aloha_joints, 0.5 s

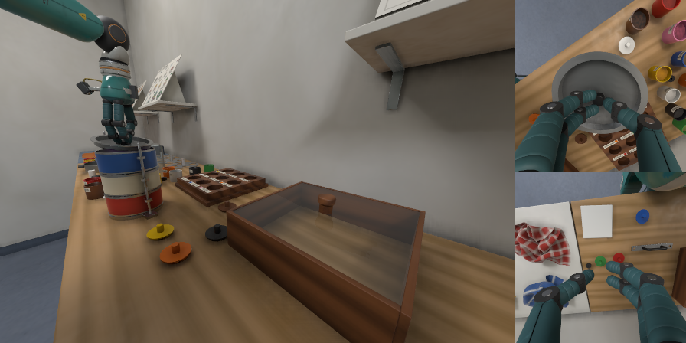R joints 92 97 -50 128 122 -103 -29, 290 -301 282, 0 -1 -100, 5 100 -1, 17, tips 0 -17 145, 12 17 147, -12 16 147. L joints 70 126 -75 92 -69 84 39, 246 656 204, -2 6 -100, 57 82 4, 7, tips 0 13 145, 12 -13 147, -12 -9 146. Torso joints 483. Base. Head 46 14. Camera 173 67 230, 68 70 -25, 72 -70 0
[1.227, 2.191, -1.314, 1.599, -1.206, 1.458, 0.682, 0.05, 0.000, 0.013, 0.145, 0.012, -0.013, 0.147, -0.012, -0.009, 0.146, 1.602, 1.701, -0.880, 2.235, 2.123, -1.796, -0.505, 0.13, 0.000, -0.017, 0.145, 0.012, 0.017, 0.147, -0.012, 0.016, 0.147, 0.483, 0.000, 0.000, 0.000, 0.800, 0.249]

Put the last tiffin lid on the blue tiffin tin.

[1.211, 2.199, -1.337, 1.639, -1.217, 1.404, 0.703, 0.00, 0.000, 0.006, 0.143, 0.012, -0.004, 0.144, -0.012, -0.008, 0.145, 1.603, 1.697, -0.879, 2.234, 2.123, -1.797, -0.502, 0.14, 0.000, -0.017, 0.145, 0.012, 0.017, 0.147, -0.012, 0.017, 0.147, 0.483, 0.000, 0.000, 0.000, 0.799, 0.249]
